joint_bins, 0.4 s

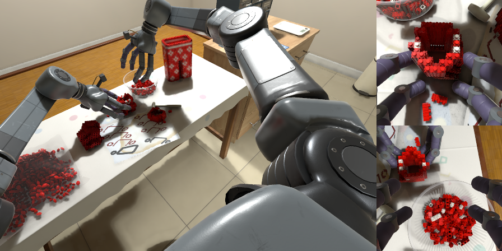R joints 97 44 -122 38 -33 78 167, 799 -369 852, 13 51 -85, 99 -10 9, 94, tips 22 -61 176, 22 53 176, -22 52 176, -22 -50 176. L joints 73 -8 -76 23 -76 63 -160, 753 -247 751, 1 -62 -79, -100 -2 -1, 60, tips 22 39 176, 22 -40 177, -22 -28 175, -22 29 175. Torso joints 487. Camera 108 -54 1307, 49 -45 -75, -68 -73 0

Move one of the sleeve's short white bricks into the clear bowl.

133 133 129 144 125 127 135 101 128 139 126 128 115 112 128 115 112 128 141 113 128 128 128 128 128 128 128 75 128 128 128 128 128 128 128 128 128 128 127 128 128
